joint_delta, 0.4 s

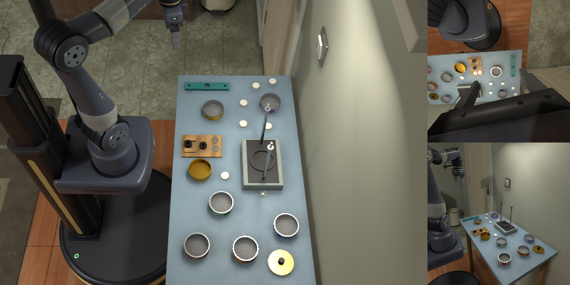R joints -48 0 81 1 99 34, 263 230 370, 0 1 -100, -24 97 1, 90. Torso joints 428. Base. Camera 390 -737 1284, 0 54 -84, 100 1 1

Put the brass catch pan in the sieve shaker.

R624454657498389274500 B500500500
